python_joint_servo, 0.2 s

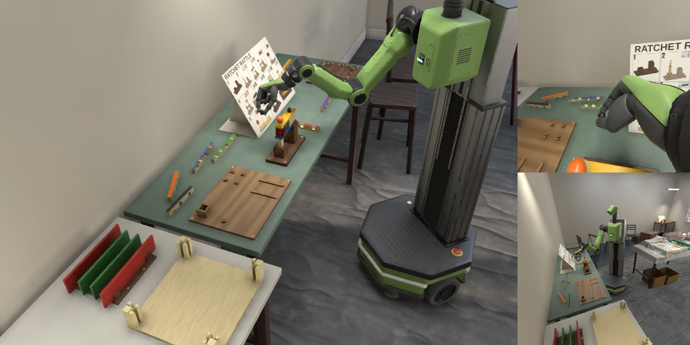R joints 29 10 102 -79 65, 664 -226 177, 51 39 -77, 61 -79 1, 4, tips 15 33 124, 16 59 126, 7 45 63, -10 43 56. Torso joints 661. Base. Camera 1210 1313 1131, -25 -75 -61, -94 35 -5
arm.servo_j([0.501, 0.182, 1.776, -1.378, 1.143])
arm.gripper.move(0.004)
arm.move_thumb(0.015, 0.033, 0.124)
arm.move_index(0.016, 0.059, 0.126)
arm.move_middle(0.007, 0.045, 0.063)
arm.move_ring(-0.010, 0.043, 0.056)
torso.move(0.661)
base.move(0.000, 0.000, 0.000)

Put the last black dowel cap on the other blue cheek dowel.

arm.servo_j([0.412, 0.222, 1.979, -1.493, 1.188])
arm.gripper.move(0.000)
arm.move_thumb(0.016, 0.043, 0.122)
arm.move_index(0.017, 0.049, 0.123)
